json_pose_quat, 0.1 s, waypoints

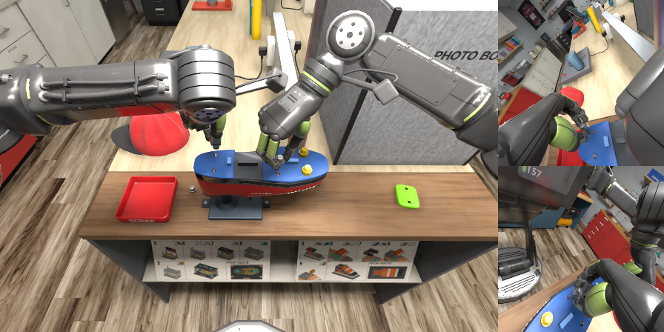R 416 -62 1039, -2 3 -100, -50 87 4, 11, tips 15 34 124, 24 61 125, 6 59 125, -10 43 55, -22 42 51. L 469 72 1040, 2 1 -100, -94 -34 -3, 11, tips 15 -33 124, 24 -59 125, 6 -59 125, -11 -42 56, -22 -42 51. Base. Head 0 50. Camera 101 -1 1393, 64 0 -77, 0 -100 0
{"right": {"position": [0.416, -0.062, 1.039], "rotation": [0.004, 0.258, -0.966, -0.018], "gripper": 0.011, "thumb": [0.015, 0.034, 0.124], "index": [0.024, 0.061, 0.125], "middle": [0.006, 0.059, 0.125], "ring": [-0.010, 0.043, 0.055], "little": [-0.022, 0.042, 0.051]}, "left": {"position": [0.469, 0.072, 1.040], "rotation": [0.012, -0.817, 0.576, -0.007], "gripper": 0.011, "thumb": [0.015, -0.033, 0.124], "index": [0.024, -0.059, 0.125], "middle": [0.006, -0.059, 0.125], "ring": [-0.011, -0.042, 0.056], "little": [-0.022, -0.042, 0.051]}, "base": [0.000, 0.000, 0.000], "head": [-0.001, 0.872]}

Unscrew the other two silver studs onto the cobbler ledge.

{"right": {"position": [0.433, -0.103, 1.045], "rotation": [0.003, 0.187, -0.982, -0.019], "gripper": 0.000, "thumb": [0.015, 0.040, 0.122], "index": [0.023, 0.058, 0.124], "middle": [0.006, 0.055, 0.123], "little": [-0.021, 0.042, 0.051]}, "left": {"position": [0.504, 0.081, 1.043], "rotation": [0.007, -0.727, 0.686, -0.010], "gripper": 0.000, "thumb": [0.015, -0.042, 0.121], "index": [0.023, -0.056, 0.124], "middle": [0.006, -0.055, 0.123], "ring": [-0.011, -0.043, 0.056], "little": [-0.021, -0.041, 0.051]}, "base": [0.000, 0.000, 0.001], "head": [0.008, 0.869]}
